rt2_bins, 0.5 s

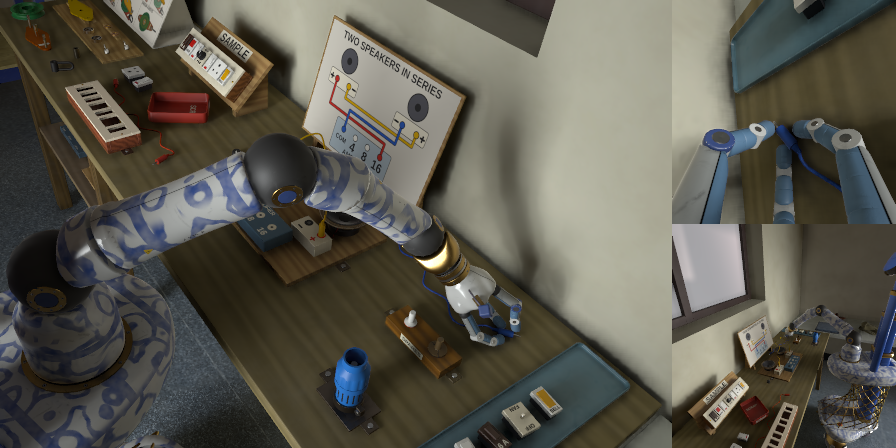R 584 -492 19, 26 -68 -69, -24 64 -73, 23, tips 0 -20 147, 17 9 146, -17 9 146. Base. Camera -201 -609 850, 64 41 -65, 59 -80 8

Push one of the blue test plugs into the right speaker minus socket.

0 128 128 127 128 128 130 210 128 128 128 128 128 128 128 128 128 128 128 128
